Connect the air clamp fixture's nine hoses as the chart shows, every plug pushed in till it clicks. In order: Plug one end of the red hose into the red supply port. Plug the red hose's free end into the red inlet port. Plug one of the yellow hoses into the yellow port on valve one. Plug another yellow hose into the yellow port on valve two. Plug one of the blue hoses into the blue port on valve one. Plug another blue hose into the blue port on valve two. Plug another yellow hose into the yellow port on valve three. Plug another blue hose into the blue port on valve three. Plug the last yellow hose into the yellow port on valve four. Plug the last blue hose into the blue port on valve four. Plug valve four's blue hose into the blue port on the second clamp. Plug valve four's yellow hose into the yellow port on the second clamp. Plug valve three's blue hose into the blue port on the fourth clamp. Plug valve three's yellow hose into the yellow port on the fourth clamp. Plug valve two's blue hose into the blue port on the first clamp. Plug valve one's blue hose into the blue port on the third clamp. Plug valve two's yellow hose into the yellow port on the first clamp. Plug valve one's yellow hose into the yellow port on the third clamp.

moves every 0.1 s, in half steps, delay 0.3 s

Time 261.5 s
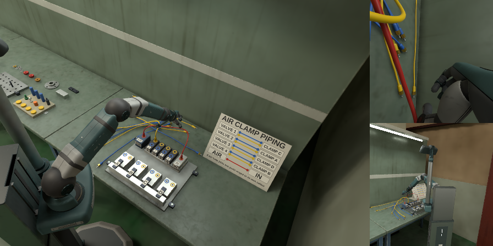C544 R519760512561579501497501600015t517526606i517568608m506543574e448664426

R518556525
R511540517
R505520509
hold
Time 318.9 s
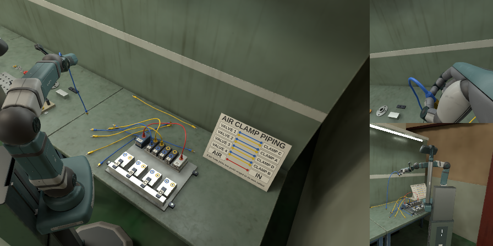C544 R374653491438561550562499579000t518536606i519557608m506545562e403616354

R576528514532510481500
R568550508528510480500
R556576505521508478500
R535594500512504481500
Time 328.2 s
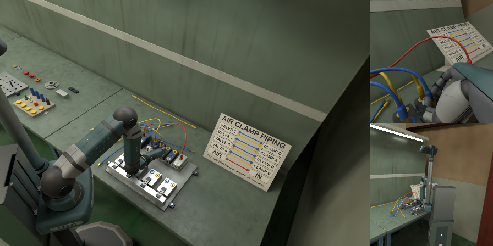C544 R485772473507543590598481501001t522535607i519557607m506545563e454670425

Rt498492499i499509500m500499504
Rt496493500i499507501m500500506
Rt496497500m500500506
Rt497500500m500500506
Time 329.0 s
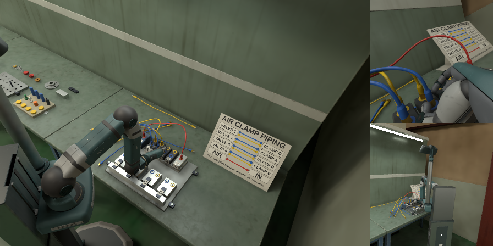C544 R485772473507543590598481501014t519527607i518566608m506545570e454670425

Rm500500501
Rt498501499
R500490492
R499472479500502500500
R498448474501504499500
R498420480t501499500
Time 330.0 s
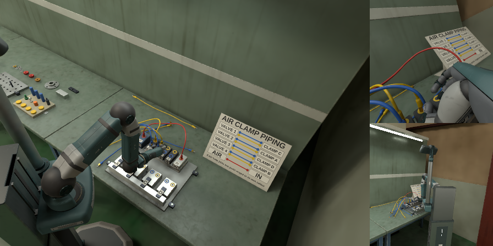C544 R485761469509543590598481499012t517528606i518567608m506544574e452659420

R489392500495500510500
R487392501495500513500
R486390502495500513500
R483392502492498515500
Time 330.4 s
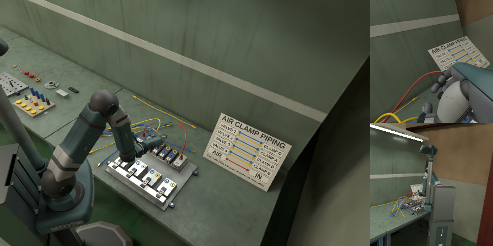C544 R484741467509544589599483499013t517527607i518567608m506544574e439636406

R477398505489498521500
R470410506488500528500
R464430506483500532500
R464456506482500533500
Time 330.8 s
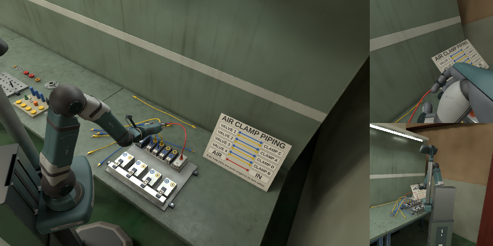C544 R481714467503549587600494500013t517527607i518567608m506544574e419619385

R463478507481502532500
R463492507481502532500
R461496509479502530500
R461498509478502532500
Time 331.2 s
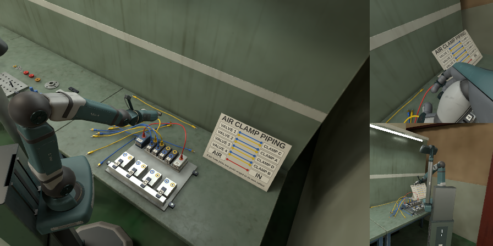C544 R473699468491557582599517499013t518527607i518567608m506544574e404615369

R461498509476504530500
R461500509475504529500
R460500510474504527500
R460500510475506526500
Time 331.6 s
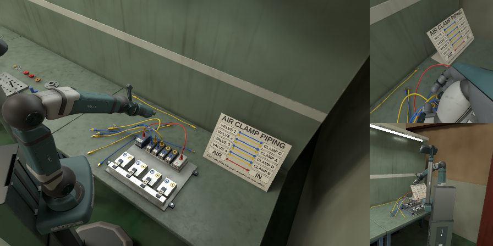C544 R465698469479565573592539492013t518527607i518567608m506544574e402615367

R459498511474506525500
R457498510471506524500
R459500508469506523500
R459500511470506520500
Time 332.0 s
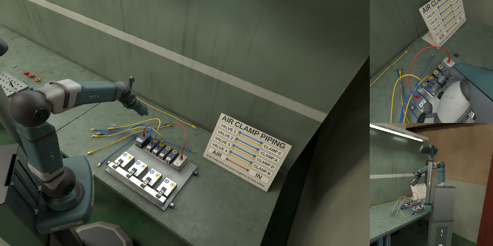C544 R456698470467572561581555480013t518527607i518567608m506544574e405615371

R459504511468506519500
R459510511467506517500
R459522511465506516500
R460534510466506513500
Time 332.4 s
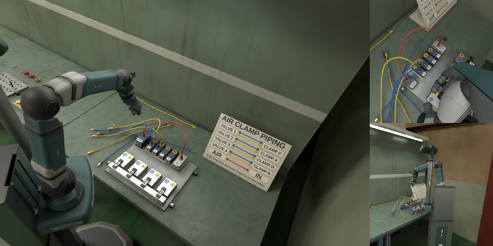C544 R447698472457577546570561463013t518527607i518567608m506544574e408616379

R460548510464506512500t500498500i500502500
R461560509466504510500
R461574509464504509500
R463586507464506506500
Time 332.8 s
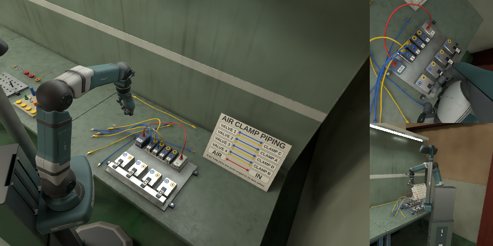C544 R437702473449581529560557444013t518527607i518567608m506544574e412620392

R463596507463504504500
R464598509465504503500
R463600510465504500500
R461602509465502497500
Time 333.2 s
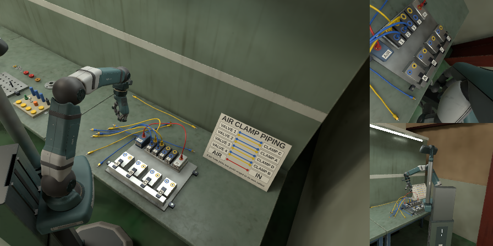C544 R429716474445583510555545430016t518525607i518568608m506544574e415628409

R463598507465502497500
R466592507469502496500
R473576506475500496500
R481556504480500496500
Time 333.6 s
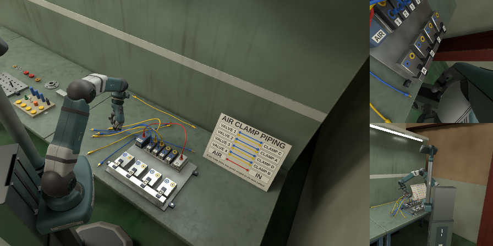C544 R419740476445582486552521417016t518525607i518568608m506544574e415645429

R490534501489500497500
hold
hold
hold
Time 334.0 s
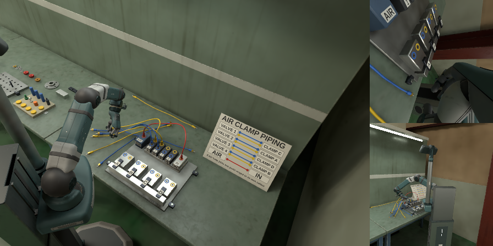C544 R413757477447579469552502415016t518525607i518568608m506544574e412664442

R500500500
B496500500
B484500500
R499498499500500500500 B469500500
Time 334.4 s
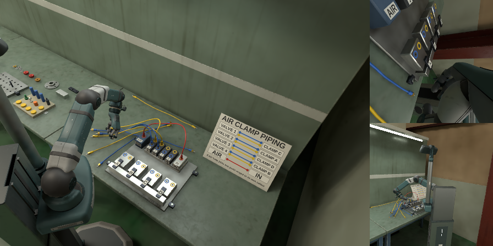C544 R412759477447579468552500414016t518525607i518568608m506544574e412666442

B456500501
B450500501
B451500501
B459500501
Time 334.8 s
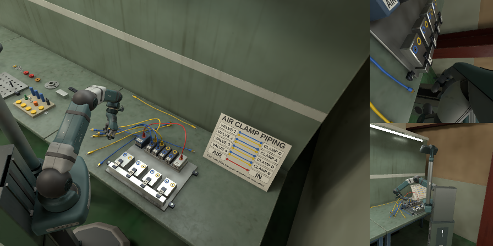C544 R407759475447579468552500414016t518525607i518568608m506544574e406666440

B472500501
B488500500
hold
hold
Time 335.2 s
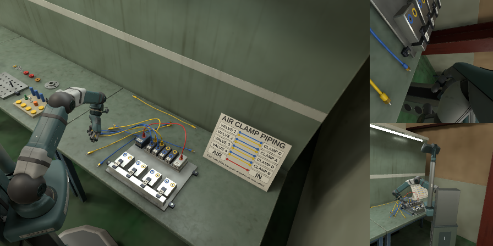C544 R388759469448579468552500415016t518525607i518568608m506544574e386666434

hold
hold
hold
hold
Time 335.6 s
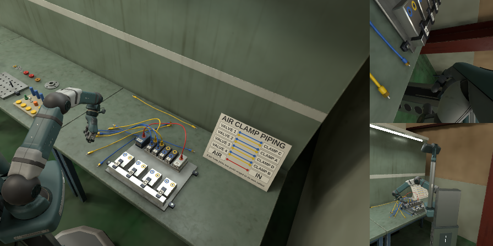C544 R384759468447579468552500415016t518525607i518568608m506544574e383666433

R500518500
R500538500
R501558501
R501568501
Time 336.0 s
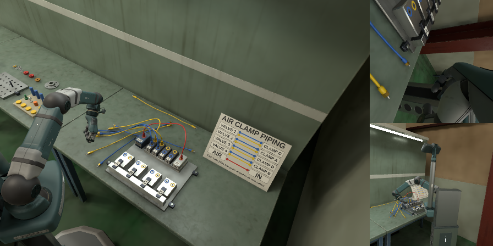C544 R383759468447579468552500415016t518525607i518568608m506544574e383666433

R501570499
R501564499
R501550499
R501534501
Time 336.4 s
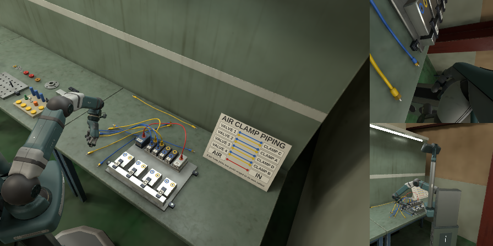C544 R383770468447579468552500415016t518525607i518568608m506544574e384674436

R501518501
R500506500
hold
hold
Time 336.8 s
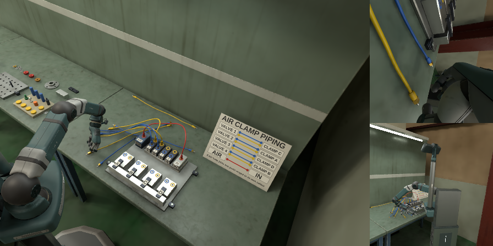C544 R384781468447579468552500415016t518525607i518568608m506544574e384682439

R501520499
R500542497
R499544499
R500532500
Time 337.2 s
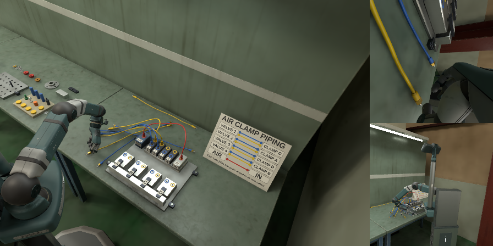C544 R384782468447579468552500415016t518525607i518568608m506544574e384682439

R500516500
hold
R500504500
Ri499500500
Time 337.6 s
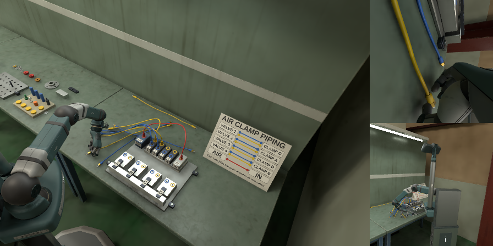C544 R384791468447579468552500415016t518525607i518568608m506544574e384689440

Rt500505500i500495500
hold
Rt501504500
Rt501502500i501496501
Ri501496501
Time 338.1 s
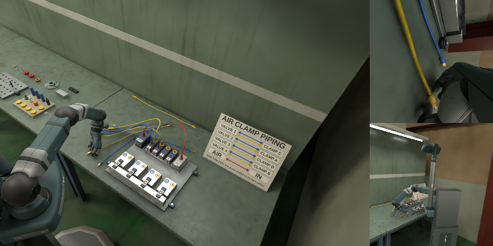C544 R384791468447579468552500414015t517526606i517568607m506544574e384690440

Rt501501500i501496500
Rt500502500i500495500
R500504500500500500500t500503500
Rt500503501i500496501
R501504499t500503501i500496501
Ri500498500
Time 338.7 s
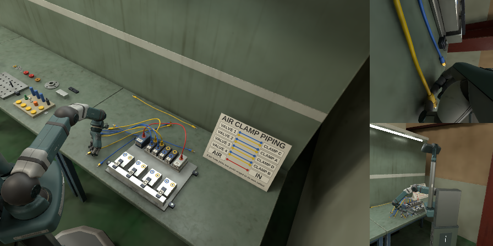C544 R383791468448579468552500414006t517531606i518561607m506544574e384689440

Rt501501499m500500499
Rt501503497i501496497m500500497
Rt501505497i501494497
Rt501505497m500500497
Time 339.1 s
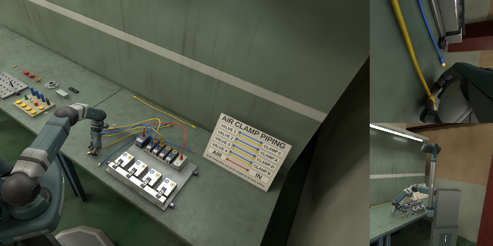C544 R384791468448579468552500414003t517534607i518559608m506544574e384689440

Rt501506498i501493498m500500497
Rm500500497
Rm500500497
Rm500500497
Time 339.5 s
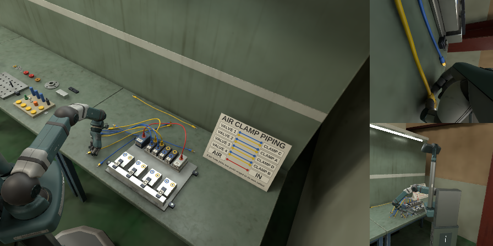C544 R384791468448579468552500414002t517534605i518559607m506544571e384689440

R500500500t501508496i502491496m500500497
R500480500t502515492i503485491m500500497
R499456496t502520488i504481487
R489438480500498500500t502517491i503484490m500501498
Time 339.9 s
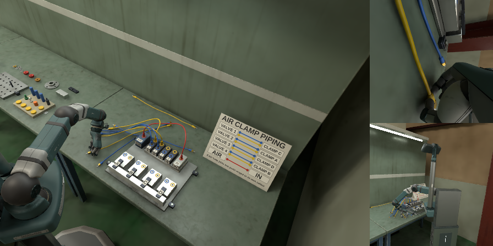C544 R384791468448579468552500414002t518534606i518558607m506544567e384689440

R477438461500496500500t501513493i502487492m500501497
R461464438499492501500t501511495i502489494
R449488419499488501500t502513493i503487492
R442482417499484501500t502515492i503485491
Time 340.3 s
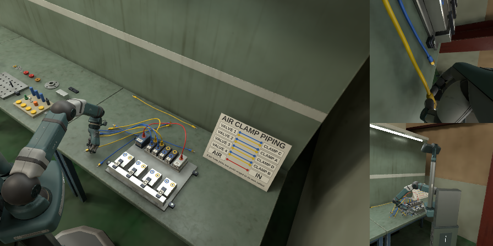C544 R382781465448579468553500415002t518534606i518558608m506544564e383681438

R441464421500482500500t502517490i504483489
R440444433499482499500t502519489i504482488
R444428443497482500500t502521487i505480486m500500501
R451416456499482501500
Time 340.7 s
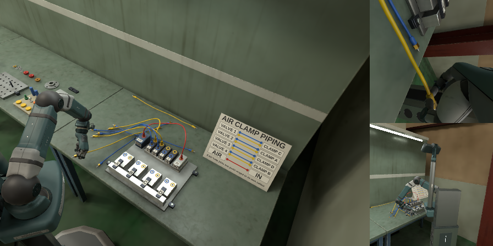C544 R371776448451579463561501421002t518534606i518558608m506545562e376664434

R459406467499484501500
R470398482497488500500
R479394495497492500500
R487394504499494501500
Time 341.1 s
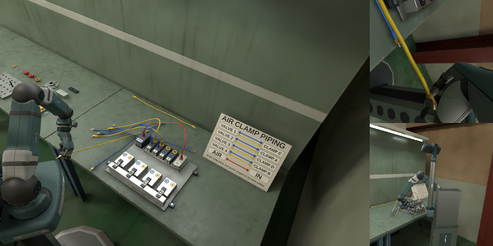C544 R359760436457579457571500429002t518534607i518557608m506545563e366648423

R491392508503496503500t502522486i505480485
R492392512507494504500
R492392515511494509500
R494398520518492513500
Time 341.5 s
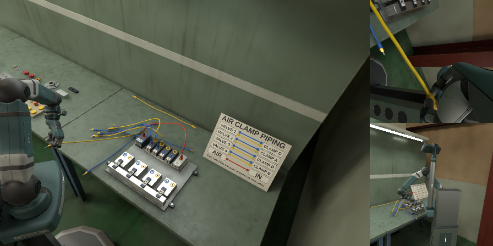C544 R355737435459579455575501434001t518535606i518557608m506545563e363635411

R496404523525490515500
R498416524529488517500
R501428524530488518500
R501434524531486515500t501520488i504481486
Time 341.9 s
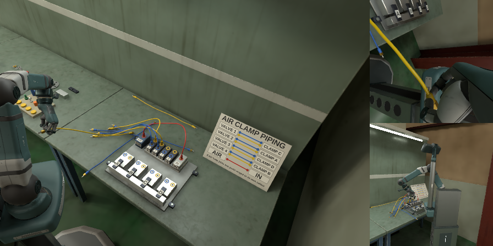C544 R353714439456581462578514439001t518535607i518557608m506545563e365626397

R499434523532486514500t501516491i504484489m500501499
R498434521531486512500t500512494i503488492m500501498
R499434523532486511500t499510495i502489493
R498434524532484511500m500499500
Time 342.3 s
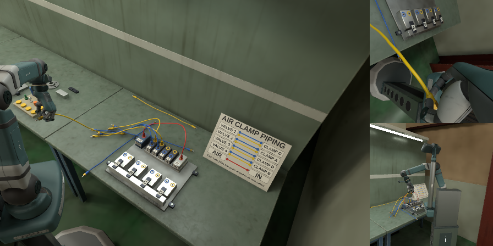C544 R352700444450583475580534451001t518535607i518557608m506545563e368620384

R499436523534484510500t500510495
R498436521532484508500
R498434521534484507500
R499434523532484505500
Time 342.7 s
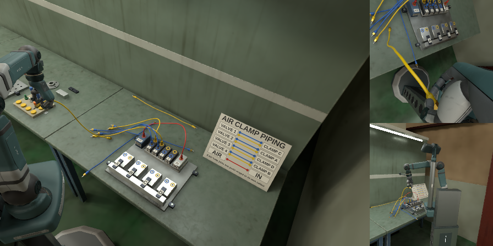C544 R352683450443582490581553473001t517535606i518557608m506545561e370617373

R499436523532484505500
R499436523534484504500
R498434521535484503500
R498436521534484501500
